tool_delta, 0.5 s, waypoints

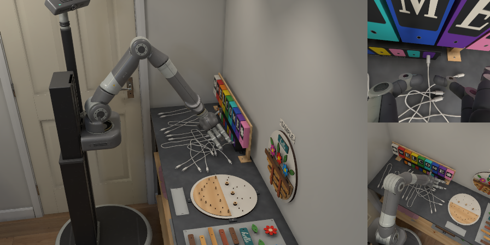R 206 1216 1912, 59 81 -4, 13 -14 -98, 21, tips 0 -24 158, 30 125 156, 0 20 160, -30 125 157. Base. Camera 2144, 0 50 86, 100 1 0

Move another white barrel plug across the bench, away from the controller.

R445392422514503486499t500500500i500500500m500500500r500500500 B500500500
